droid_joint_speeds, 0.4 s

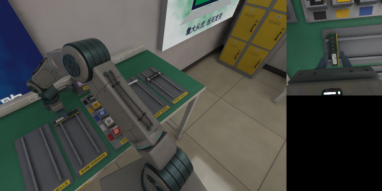R joints -19 46 20 86 -18 52 121, 556 309 45, 0 -1 -100, -97 -24 0, 41. Torso joints 521. Base. Camera -7 116 674, 59 -29 -76, -44 -90 0

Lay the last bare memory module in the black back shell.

[-0.01, 0.05, -0.02, 0.01, -0.01, -0.06, 0.01, 0.63, 0.000, 0.000, 0.000, 0.000]
